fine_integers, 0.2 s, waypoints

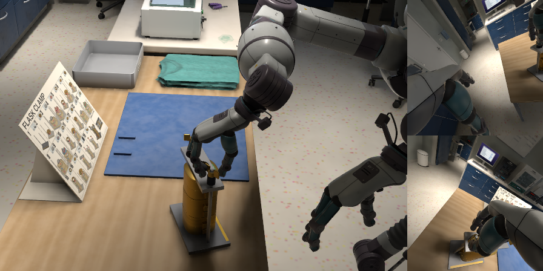R 721 231 269, -1 3 -100, 99 -16 -1, 26, tips 21 35 153, 33 80 155, 9 81 154. L 476 491 322, 1 0 -100, -92 -39 -1, 119, tips 22 14 152, 30 -130 154, 6 -130 154. Base. Camera 792 1243 1019, -4 -84 -54, -100 2 4
72141,23086,26933,-23741,-20155,-234,2564,2146,3468,15330,3330,8026,15486,905,8117,15449,47578,49134,32187,-26143,17366,-114,11900,2154,1368,15190,2990,-12964,15358,580,-13013,15448,0,0,0

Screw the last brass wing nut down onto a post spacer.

72143,23072,26933,-25136,-18484,-148,1192,2713,4354,15147,3329,8031,15485,794,7166,15088,47550,49138,32194,-26144,17368,-123,11900,2154,1367,15190,2990,-12964,15358,580,-13013,15448,-4,0,2
